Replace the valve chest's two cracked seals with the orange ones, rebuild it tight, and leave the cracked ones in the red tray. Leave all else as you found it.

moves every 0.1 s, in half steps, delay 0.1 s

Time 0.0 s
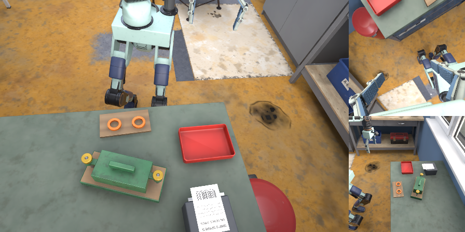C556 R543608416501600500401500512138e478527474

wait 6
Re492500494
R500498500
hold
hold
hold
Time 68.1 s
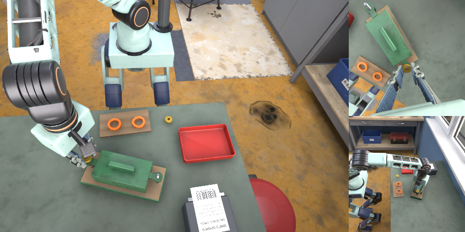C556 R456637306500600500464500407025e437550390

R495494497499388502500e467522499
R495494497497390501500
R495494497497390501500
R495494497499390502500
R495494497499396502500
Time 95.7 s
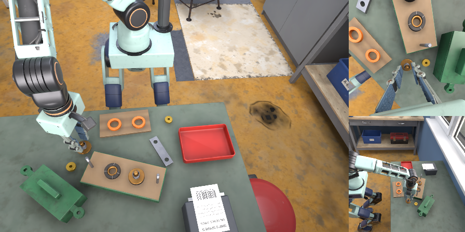C556 R445652323500600500481500402030e429546402

R503462499
R521438490e513486509
R542424479e521488498
R561428468500502500500e530494481
R575442460e531504466
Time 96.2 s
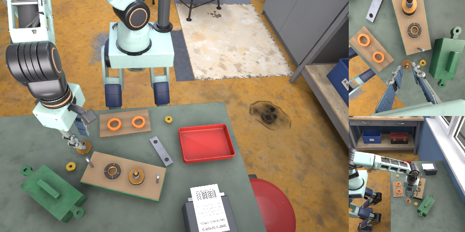C556 R449640321500600500481500402030e432543404

R581470456
R585496453
R591512450
R593516449
R586516454
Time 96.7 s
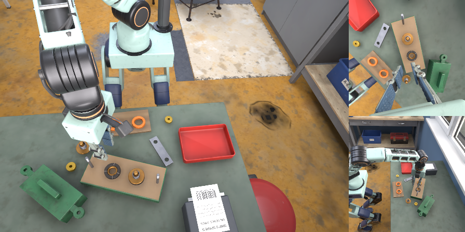C556 R471633309500600500480500402030e441548390

R575514460
R552510473
R531506482
R511502492
R504502497
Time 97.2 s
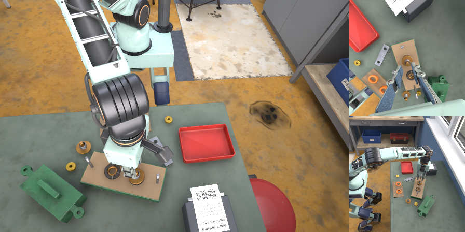C556 R488636300499600500481500402030e450554378

hold
hold
hold
R501508498
R501518498e493510492
R503528499
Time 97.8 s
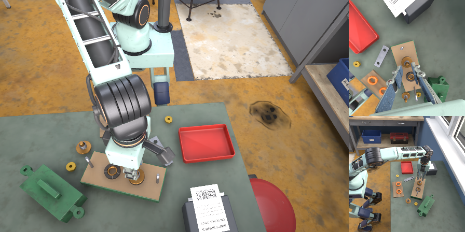C556 R489636300500600499481499402030e450555378

R502530501
R500526500
R498518499
hold
hold
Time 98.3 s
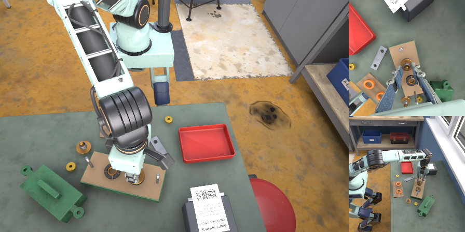C556 R489643299500600500481500402030e449557376

R500500500500500500470
hold
hold
hold
hold
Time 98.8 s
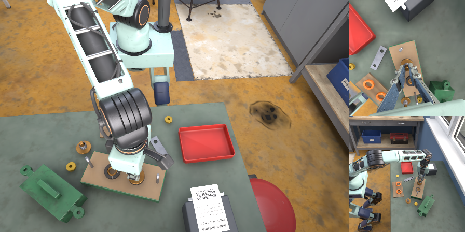C556 R489644299500600500481500402011e449557376

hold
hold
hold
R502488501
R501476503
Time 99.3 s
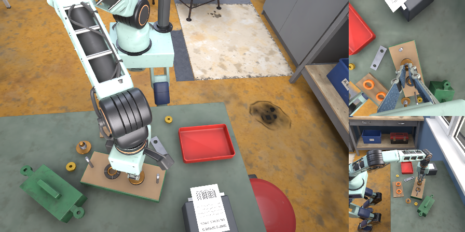C556 R489643299500600500481500402011e449557376

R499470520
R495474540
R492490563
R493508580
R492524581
